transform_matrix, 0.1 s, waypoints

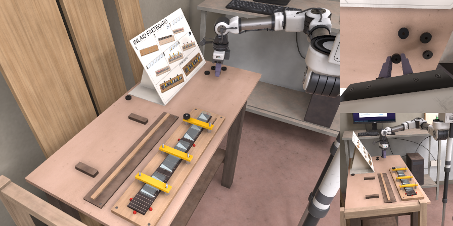R 697 -231 37, 0 0 -100, 34 -94 0, 25. Base. Camera 175 887 753, 46 -64 -62, -82 -57 -2
matrix: 0.942 0.336 0.000 0.697 0.336 -0.942 -0.001 -0.231 0.000 0.001 -1.000 0.037; gripper: 0.025
base: 0.000 0.000 0.000

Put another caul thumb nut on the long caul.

matrix: 0.320 0.947 -0.004 0.665 0.947 -0.320 -0.002 -0.168 -0.003 -0.003 -1.000 0.077; gripper: 0.000
